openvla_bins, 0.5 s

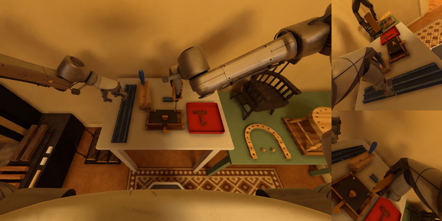R 46 -105 610, 5 57 82, -26 -79 56, 36, tips 14 23 134, 23 75 135, 6 75 135, -11 75 131. L -253 -50 677, 0 57 82, -98 15 -10, 27, tips 15 -20 122, 16 -81 124, 7 -47 80, -11 -44 71. Base. Head 0 55. Camera 681, 0 -57 -82

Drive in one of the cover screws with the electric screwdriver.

127 132 134 128 128 128 51 128 128 128 128 128 128 128 128 128 128 128 128 128 128 128 128 128 128 68 128 128 128 128 128 128 128 128 128 128 128 128 128 128 128 128 128
